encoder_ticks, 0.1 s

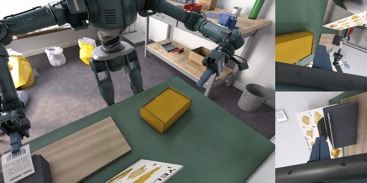R joints 64 85 -118 78 86 49 99, 473 -595 116, 100 0 -7, -7 -1 -100, 0. L joints 74 22 -64 50 -68 68 -158, 642 56 219, 12 -79 -60, 4 -60 80, 0. Torso joints 440. Base. Camera 890 -380 580, -63 39 -67, 54 84 -1
2779,3010,708,2932,3029,2611,3174,0,2890,2295,1323,2622,1279,2820,254,0,440,0,0,2048

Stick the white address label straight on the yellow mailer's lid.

2807,3054,742,3048,3058,2527,3082,0,2890,2295,1323,2621,1279,2821,254,0,440,0,0,2048
